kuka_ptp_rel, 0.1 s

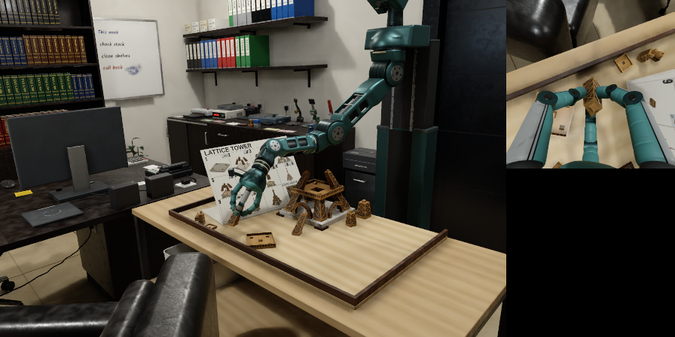R joints 15 48 43 32 -45 103, 746 -159 106, 39 -29 -87, -76 -63 -13, 20, tips 0 -17 152, 16 9 151, -17 10 152. Torso joints 659. Base. Camera 1535 806 594, -64 -72 -26, -74 68 -4

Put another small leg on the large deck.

PTP_REL {A1 0.00, A2 0.05, A3 0.58, A4 -0.35, A5 -0.55, A6 0.49}
GRIP(5.1)
SET_index({index_x 0.0, index_y 1.1, index_z 0.7})
SET_torso({t1 7.6})
